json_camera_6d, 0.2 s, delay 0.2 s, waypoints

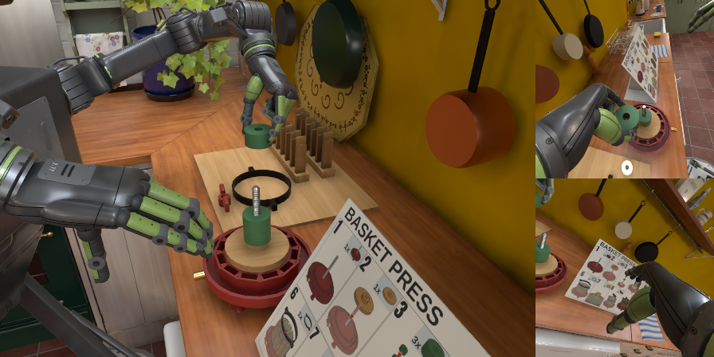R -121 77 419, 33 78 53, 93 -36 -4, 96, tips 15 -12 123, 21 106 124, 4 106 125, -13 107 122, -28 104 102. L -14 -84 731, -27 95 18, -76 -32 57, 28, tips 15 -16 124, 15 -73 125, 7 -45 63, -10 -43 56, -22 -42 51. Base. Camera 1502, -1 -86 -51
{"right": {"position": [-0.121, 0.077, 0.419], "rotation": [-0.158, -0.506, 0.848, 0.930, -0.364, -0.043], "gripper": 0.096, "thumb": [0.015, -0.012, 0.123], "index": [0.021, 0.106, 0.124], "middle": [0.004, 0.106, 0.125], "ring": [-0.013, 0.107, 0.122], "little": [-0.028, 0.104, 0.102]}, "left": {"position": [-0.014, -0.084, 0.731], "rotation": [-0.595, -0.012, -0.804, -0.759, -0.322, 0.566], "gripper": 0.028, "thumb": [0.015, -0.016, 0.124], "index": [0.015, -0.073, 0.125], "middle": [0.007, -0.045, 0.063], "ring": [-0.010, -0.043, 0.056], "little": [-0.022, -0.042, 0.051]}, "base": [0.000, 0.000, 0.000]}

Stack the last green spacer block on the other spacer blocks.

{"right": {"position": [-0.121, 0.077, 0.419], "rotation": [-0.160, -0.504, 0.849, 0.931, -0.362, -0.040], "gripper": 0.096, "thumb": [0.015, -0.012, 0.123], "index": [0.021, 0.106, 0.124], "middle": [0.004, 0.106, 0.125], "ring": [-0.013, 0.107, 0.122], "little": [-0.028, 0.104, 0.102]}, "left": {"position": [-0.015, -0.085, 0.731], "rotation": [-0.597, -0.006, -0.802, -0.757, -0.325, 0.566], "gripper": 0.013, "thumb": [0.017, -0.040, 0.120], "index": [0.018, -0.050, 0.120], "middle": [0.007, -0.045, 0.063], "ring": [-0.010, -0.044, 0.056], "little": [-0.022, -0.042, 0.051]}, "base": [0.000, 0.001, -0.138]}
